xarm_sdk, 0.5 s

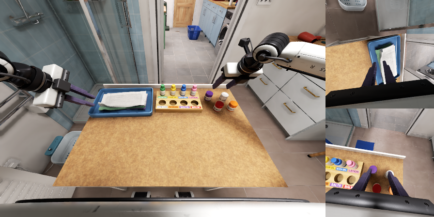R 598 -306 118, 47 0 -88, 0 -100 0, 61. L 479 314 133, 43 -21 -88, 90 2 43, 24. Base. Head 0 50. Camera 147 0 474, 64 0 -76, 0 -100 0
right.set_servo_cartesian([598.0, -305.8, 118.0, -179.9, -27.8, 0.2])
right.set_gripper_position(408)
left.set_servo_cartesian([479.3, 314.1, 132.6, 153.7, 11.7, 85.7])
left.set_gripper_position(159)
base.move(0.0, 0.0, 0.0)
head.move(-0.1, 49.9)

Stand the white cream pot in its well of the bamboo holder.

right.set_servo_cartesian([595.0, -357.1, 84.5, -180.1, -27.8, 0.2])
left.set_servo_cartesian([479.5, 314.2, 132.2, 153.8, 11.6, 85.7])
base.move(-0.2, 0.0, 0.0)
